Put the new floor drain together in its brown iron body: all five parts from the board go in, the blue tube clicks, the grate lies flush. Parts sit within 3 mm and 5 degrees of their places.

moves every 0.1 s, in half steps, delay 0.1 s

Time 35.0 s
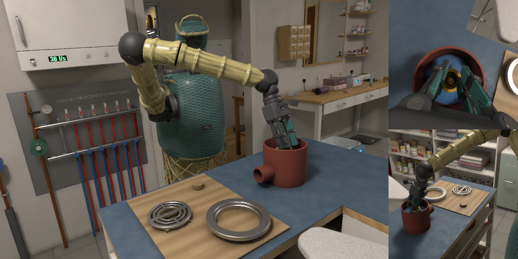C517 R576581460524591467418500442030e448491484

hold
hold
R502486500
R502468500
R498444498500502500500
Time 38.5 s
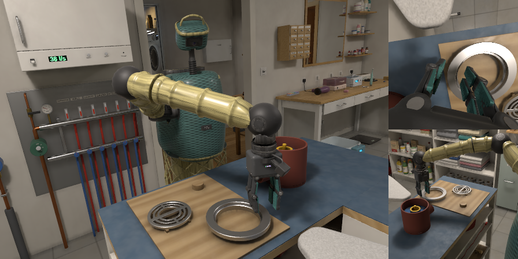C517 R540601402500600500401500488045e443520468

R502520502
hold
R500504500
hold
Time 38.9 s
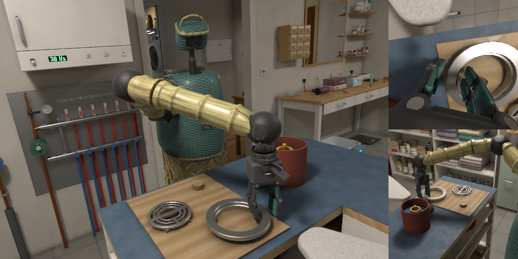C517 R540606402500600500401500488045e443522468

hold
R500498502500500500460
R500498502500500500460
R500498502500500500460
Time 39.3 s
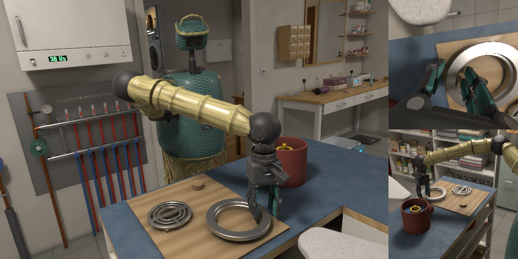C517 R540606402500600500401500488045e443522468

R500500500500500500469
hold
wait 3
R502484500498500500500
R502464502496500498500
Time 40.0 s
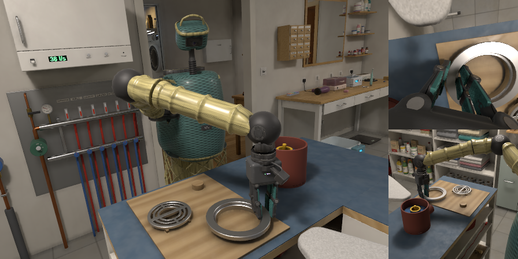C517 R540606402500600500401500488025e442521468

R502432504489498495500
R507408509483496494500
R516398518477494492500
R525402528471492491500
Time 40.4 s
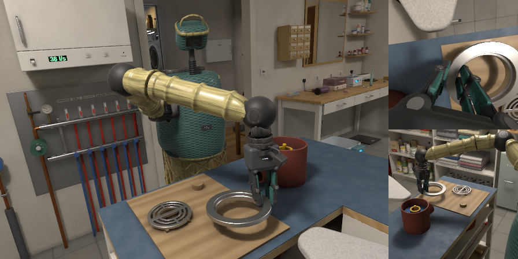C517 R541594403505600493401504486025e438515471

R532410539469492489500
R537420551471492489500
R546432560473492491500
R555444569477490494500
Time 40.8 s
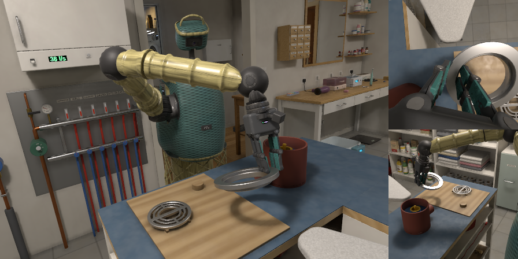C517 R548575411515595471403509479025e432501478

R560458576486490497500
R560470580496490500500
R562478580502488502500
R563482582507488505500
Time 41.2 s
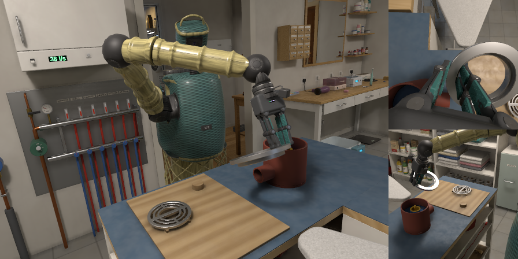C517 R560565427521590462405510471025e435491484

R563484584511490511500
R563484584518490516500
R563488584524490522500
R563492582526490521500
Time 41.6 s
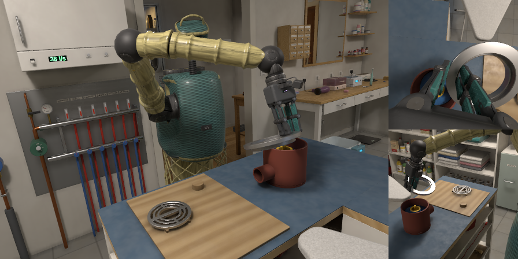C517 R573562445518594472407507465025e447488486

R563500582526492519500
R558510581526492519500
R549524567522492516500
R539536550515494511500
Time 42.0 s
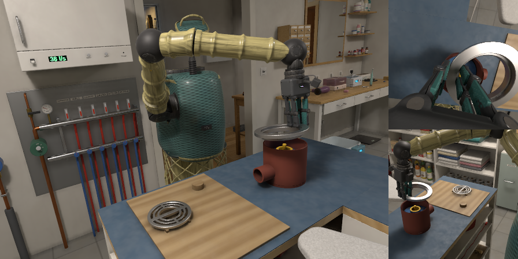C517 R587563463505600493408501460025e466491486

R521536528509498507500
R505528510502500504500
R500514502
hold
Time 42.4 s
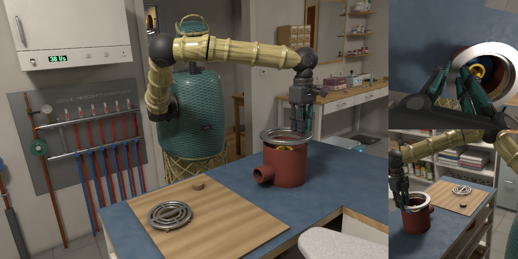C517 R592570470500600500409500458025e474495485

hold
hold
hold
hold
hold
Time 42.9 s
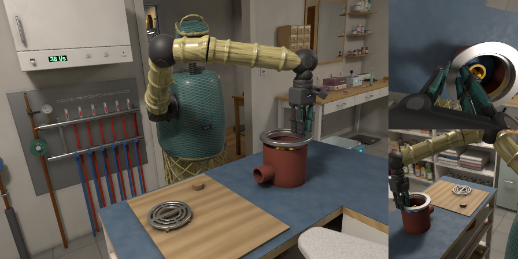C517 R592571470500600500409500458025e474495485

hold
R498498502498500502500
hold
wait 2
R500500500
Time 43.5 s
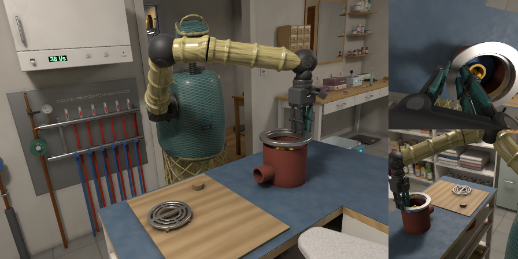C517 R592571470500600500409500458025e474495485

R500504500
R500506502
R500508502
R500508502
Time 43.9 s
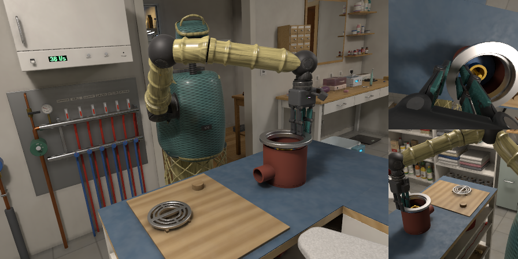C517 R592573470500600500409500458025e474496484

R500508500
R500508500
R500508502
R498506502
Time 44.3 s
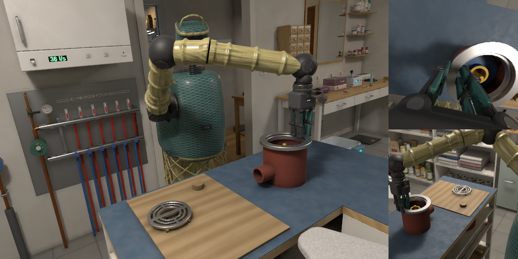C517 R592575470500600500409500458025e474496484

hold
hold
hold
R500500500500500498519
hold
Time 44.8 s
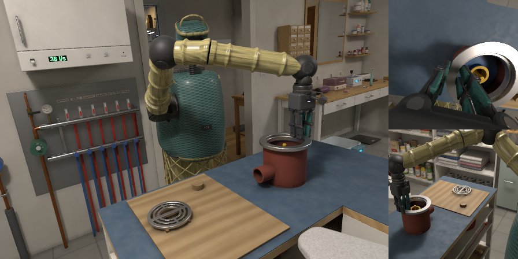C517 R592576470499600500409499458025e474497484

hold
hold
hold
hold
R500482500
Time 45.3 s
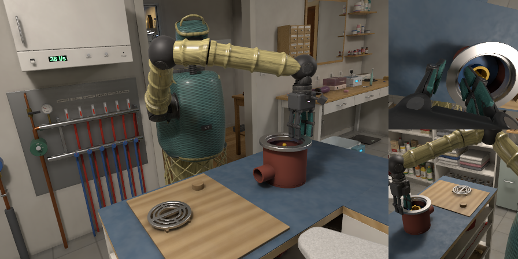C517 R592576470500600500410500457044e474497484

R496464498498502498500
R475446488491510495500
R451442477485516489497
R430456465480520484500e407460511
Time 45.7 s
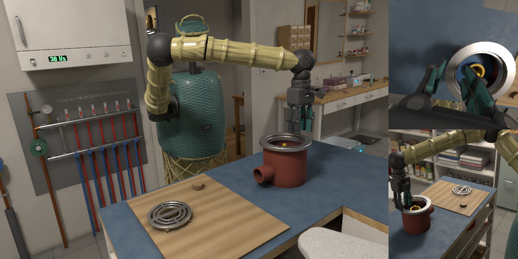C517 R590569469502600497408500460044e470493485

R420480460478522482495
R419498458478522482500
R422504460480524480497
R422508462482526480500
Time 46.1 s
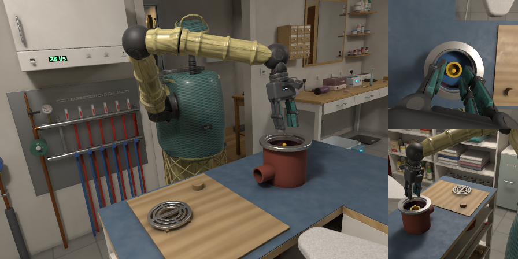C517 R573564461513597480404508475039e449485488

R420512460486528481496
R418518460492530485500
R413520458499532488497
R411520459506534495500
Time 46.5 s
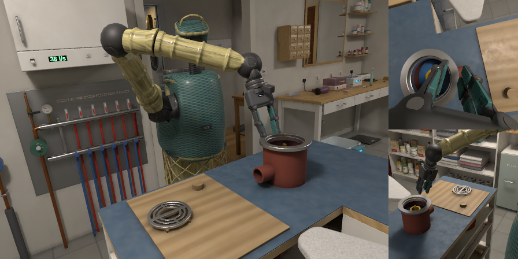C517 R556567452521592467402520494032e430482492

R413522458508536501500
R415522458509538505500
R418520460509538507495
R418518462507536509500
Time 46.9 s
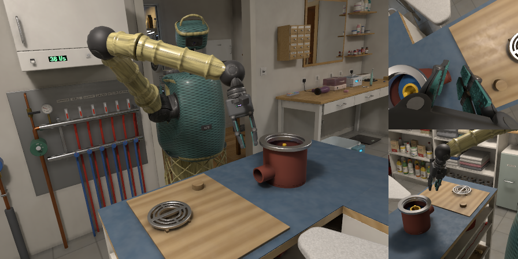C517 R537572443514593467405522521029e418483494

R418520462507536509500e480506502
R420520462505536512500e484506502
R416520460505536514500
R416520460503536514500
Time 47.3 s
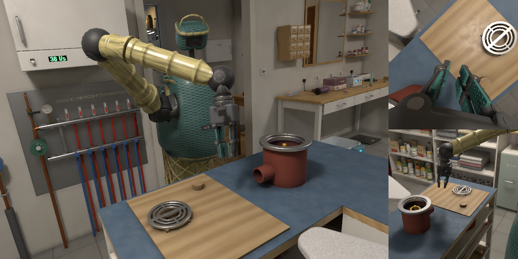C517 R519576434499595470413514547024e413485494

R414520460502536516500
R411522459500534516500
R407526455498534516500
R405530455498532516500
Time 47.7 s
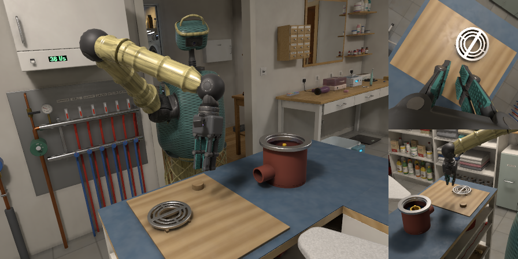C517 R497582424481595474430505571024e410485495

R407534455498528516500
R420538460495522513500
R435540468495518511500
R458536480
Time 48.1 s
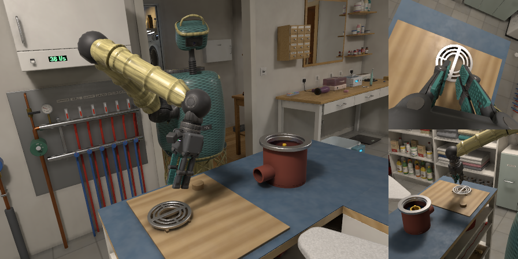C517 R480589416468592477444501583024e409487494

R479528490498504504500
R494514497
R500504500
hold
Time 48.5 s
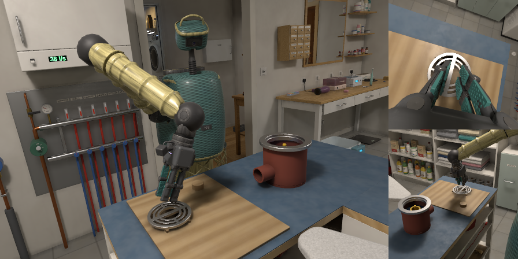C517 R473595412464591478448500585024e409489492

hold
hold
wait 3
R496516496
R489534493
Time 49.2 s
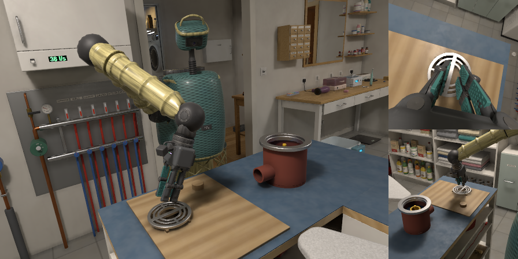C517 R473595412464591477448501585024e409489492

R489544491
R491546493
R496538496
R500526500
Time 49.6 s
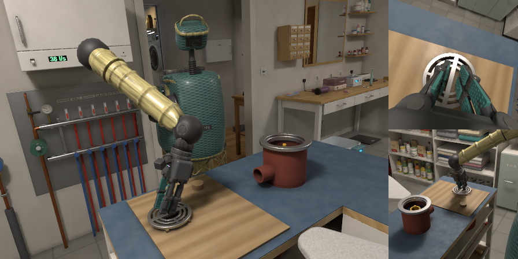C517 R471606411464591478448500585024e410494488

R500514502
hold
hold
hold
hold
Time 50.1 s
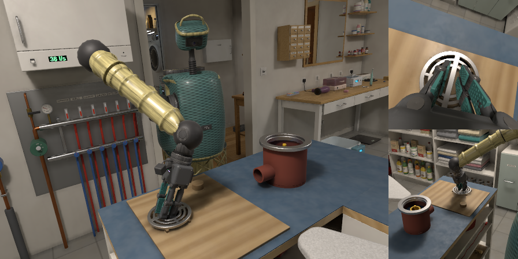C517 R471608411464591478448500585023e410494488

R502498500500500500477
hold
hold
R500500502
hold
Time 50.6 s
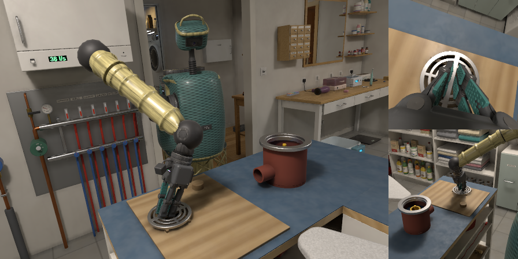C517 R471607411464591478448500585012e410494488

hold
R502482500e492500503
R506462503502496500500
R521438510504488498500
R542422520506482497500
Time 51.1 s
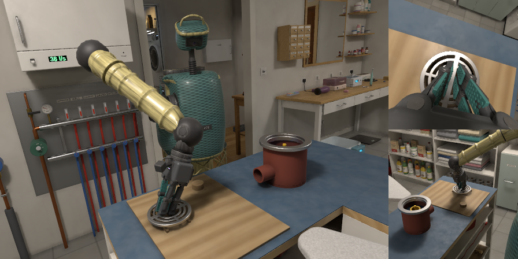C517 R472603411465591478446500584012e408493490

R563424530506476497500
R578436536508470495500
R582448538508466495500
R580456536508464495500
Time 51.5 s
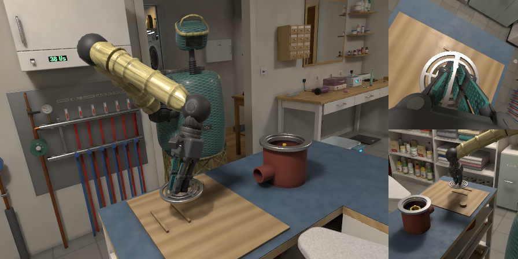C517 R484589417471593476433498574012e409488493

R578464538505464493500
R576470537505466493500
R574472535504464496500
R574476533504464496500
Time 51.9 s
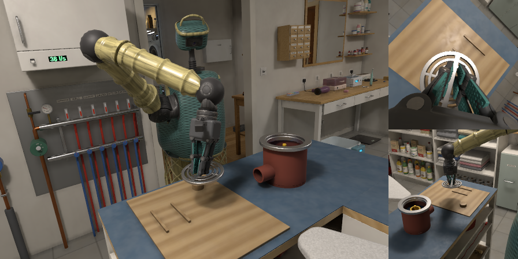C517 R500581425481595474415498553012e412486494

R572476533504464496500
R570478533502464496500
R570478533500464496500
R570478533500464496500
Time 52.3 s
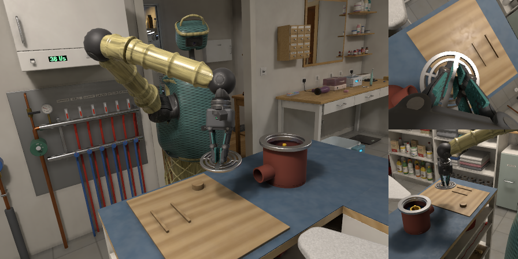C517 R516577432491595472404499528012e416485493

R569476531500464496500
R570476533498464496500
R570476533498464496500
R572476535498464496500
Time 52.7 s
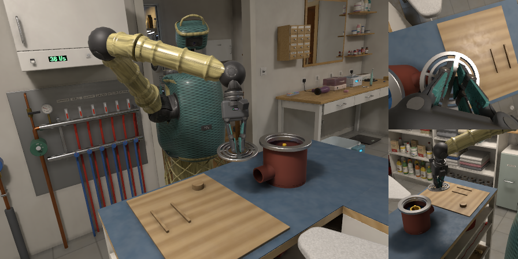C517 R531572439501595469400501501012e420484493

R574476535496464496500
R578478536494464497500e531504491
R584478540492464497500
R589478541492466497500
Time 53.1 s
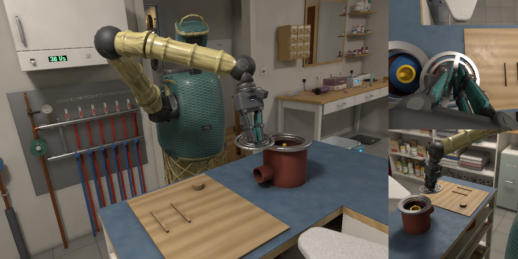C517 R547568446511594468404503474012e427484491

R593484545492468497500
R593492545492470499500
R582508540494476499500
R563524532496482498500
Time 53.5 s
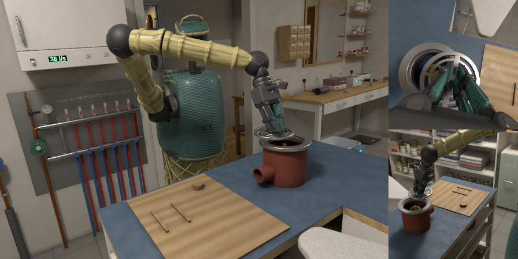C517 R569565457521591466414501449012e442483490

R536530518498490498500
R513526507498496498500
R500514502
R498504502
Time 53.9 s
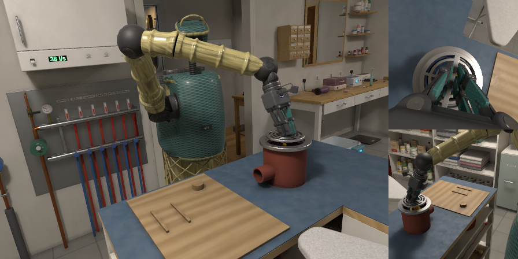C517 R576571460524591465417500444012e447485489

hold
hold
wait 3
R500498502
R500502504
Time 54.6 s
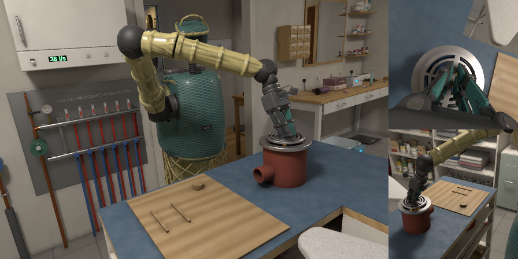C517 R576571460524591465417501444012e447485489

R500506504
R500506502
R500506502
R500508502
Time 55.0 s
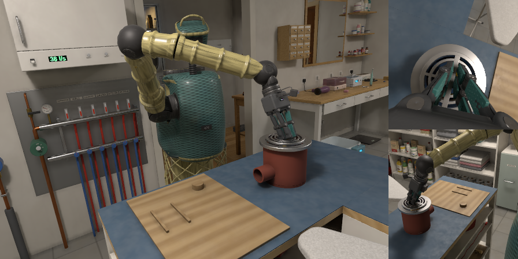C517 R576573461525590465417501444012e447485488

R500508502
R500508502
R498504502
hold
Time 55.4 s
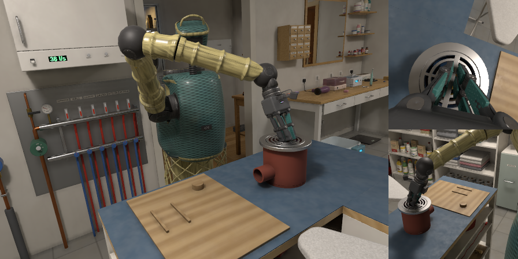C517 R576575461524590465417501444012e448486488

hold
R500498500
hold
R500502500500500500511
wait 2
